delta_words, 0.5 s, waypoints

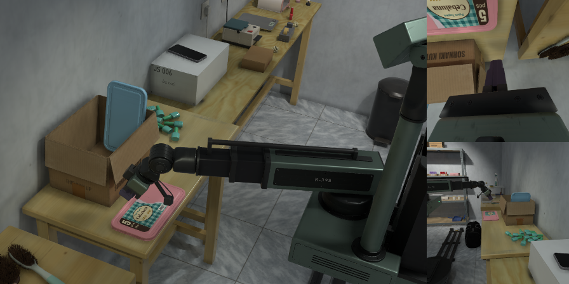R -168 1087 1283, -54 83 12, -22 0 -98, 0. Camera 1238, 5 57 82, 100 -8 0

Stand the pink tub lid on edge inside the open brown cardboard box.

R down 111 tipleft 1
